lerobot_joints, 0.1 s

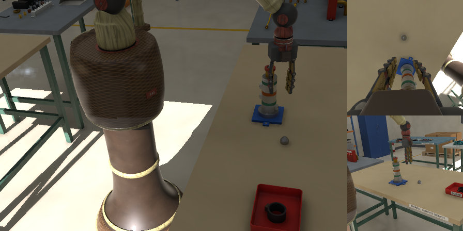R joints -19 37 26 72 0 44 63, 673 218 198, -1 0 -100, -70 -72 0, 52. Torso joints 426. Base. Camera 1309 -980 978, -59 59 -55, 74 66 -9
{"j1.pos": -18.6, "j2.pos": 37.5, "j3.pos": 25.8, "j4.pos": 72.5, "j5.pos": 0.5, "j6.pos": 44.2, "j7.pos": 62.5, "grip.pos": 39, "t1.pos": 425.6, "forward.pos": 0.0, "left.pos": 0.0, "turn_left.pos": 0.0}

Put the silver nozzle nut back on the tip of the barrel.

{"j1.pos": -16.4, "j2.pos": 43.0, "j3.pos": 26.1, "j4.pos": 68.6, "j5.pos": -0.3, "j6.pos": 41.6, "j7.pos": 41.4, "grip.pos": 40, "t1.pos": 425.6, "forward.pos": 0.1, "left.pos": -0.1, "turn_left.pos": 0.0}
